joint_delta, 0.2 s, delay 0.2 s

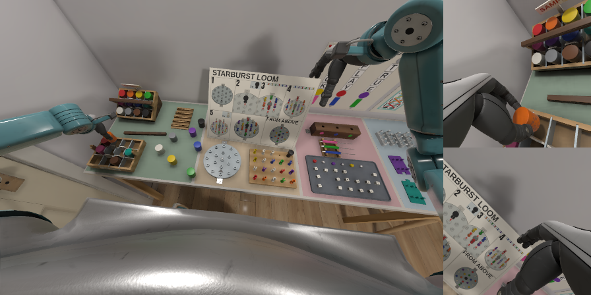R joints 60 37 -31 119 43 -110 44, 495 -222 331, 0 0 -100, 100 0 0, 96, tips 15 -12 123, 21 106 124, 4 106 125. L joints 33 81 -57 106 32 -64 96, 413 524 95, 1 0 -100, -61 -79 -1, 16, tips 15 -25 124, 15 -69 125, 7 -44 65. Torso joints 365. Base. Camera 115 8 604, 49 6 -87, 11 -99 0

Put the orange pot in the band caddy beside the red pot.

Rt500500500 L495493497494494504504485t500494499i501506499m500500500 B500500500
